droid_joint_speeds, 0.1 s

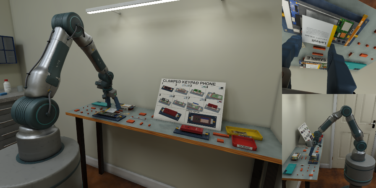R joints -2 23 116 18 24 -13, 579 51 61, 30 14 -94, -1 99 14, 70. Torso joints 29. Base. Camera -332 -635 405, 88 42 -22, 43 -90 1

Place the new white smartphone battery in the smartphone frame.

[0.00, 0.00, 0.00, 0.00, 0.00, 0.00, 0.26, 0.000, 0.000, 0.000, 0.00]
